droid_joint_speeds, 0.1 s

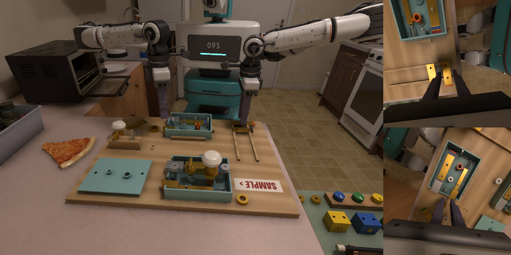R joints 100 40 -85 117 102 -97 -38, 378 -136 994, 0 0 -100, 90 44 0, 19. L joints 118 42 -107 139 105 -76 11, 273 139 950, 0 0 -100, -99 -14 0, 37. Torso joints 343. Base. Camera 968 96 1331, -83 -18 -53, -22 98 0

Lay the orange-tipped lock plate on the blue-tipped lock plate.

[-0.22, 0.73, 0.08, 0.32, -0.13, -0.06, -1.51, 0.71, 0.00, -0.02, 0.00, -0.01, 0.00, 0.00, 0.01, 0.71, 0.000, 0.000, 0.000, 0.00]
